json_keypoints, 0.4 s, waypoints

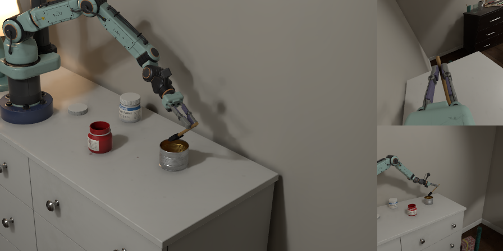R 626 112 171, 92 -19 -33, -21 -98 -1, 8. Camera 1645 -958 936, -61 64 -46, 71 70 3
{"arm": {"points": [514.9, 135.5, 211.0, 628.5, 126.1, 171.1, 622.8, 98.9, 170.9]}}

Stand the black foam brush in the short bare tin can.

{"arm": {"points": [512.2, 140.5, 208.7, 625.5, 127.7, 169.9, 621.4, 108.1, 169.8]}}
